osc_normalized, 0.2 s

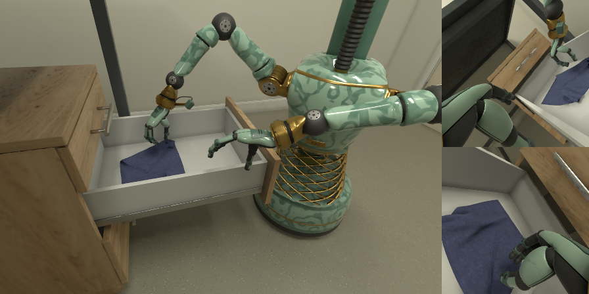R 335 -469 385, -11 4 -99, 90 -41 -12, 24, tips 13 21 105, 18 58 105, 4 58 105. L 421 -171 483, 22 -39 -89, -43 78 -45, 81, tips 13 10 103, 18 -89 104, 3 -89 105. Camera 804 -10 820, -73 -36 -59, -47 88 4

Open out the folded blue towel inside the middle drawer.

[0.068, -0.012, -0.021, -0.038, -0.035, -0.398, 0.41, 0.000, 0.000, 0.000, 0.000, 0.000, 0.000, 0.000, 0.000, 0.000, 0.000, 0.000, 0.000, 0.000, 0.000, 0.000, -1.00, 0.000, 0.000, 0.000, 0.000, 0.000, 0.000, 0.000, 0.000, 0.000]
